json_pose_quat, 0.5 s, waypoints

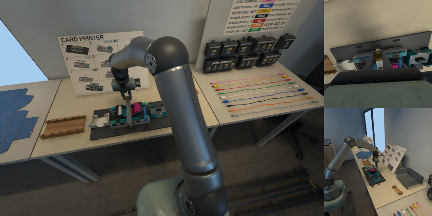R 578 219 109, 0 0 -100, -9 -100 0, 23. Base. Head -11 50. Camera 8 135 671, 62 -13 -77, -20 -98 0
{"arm": {"position": [0.578, 0.219, 0.109], "rotation": [0.000, 0.999, -0.044, 0.001], "gripper": 0.023}, "base": [0.000, 0.000, 0.000], "head": [-0.200, 0.880]}

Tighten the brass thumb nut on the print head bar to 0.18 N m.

{"arm": {"position": [0.578, 0.219, 0.110], "rotation": [0.000, 0.846, -0.534, 0.000], "gripper": 0.000}}
